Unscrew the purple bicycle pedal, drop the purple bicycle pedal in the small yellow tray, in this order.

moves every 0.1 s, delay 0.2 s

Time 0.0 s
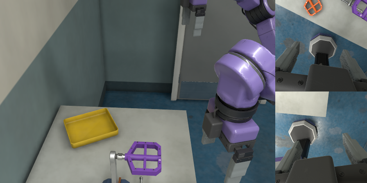C537 R549597474500600500478500597094e617585496 L543609336500600500478500597094e619589334

hold
B502500496
B506500487
B512500473
R499501502 B518499460
L498501502 B523499448
L498501503 B527498439
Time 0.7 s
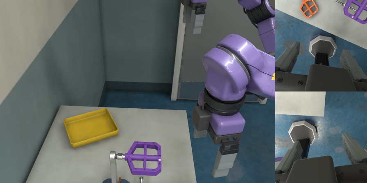C537 R550597482500600500485500599094e620585499 L534608344500600500485500599094e610589337

B531498432
R501500501 B533498427
B534498425
L500500501 B534498424
B533498426
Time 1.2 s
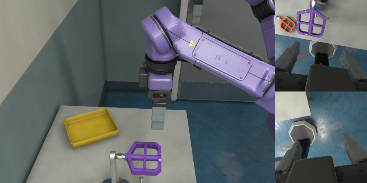C537 R559597510500600500510500599094e631586509 L508609381500600500510500599094e579589354

B531498431
B528498439
B523499449
L500499498 B518499460
R500499498 B513499472
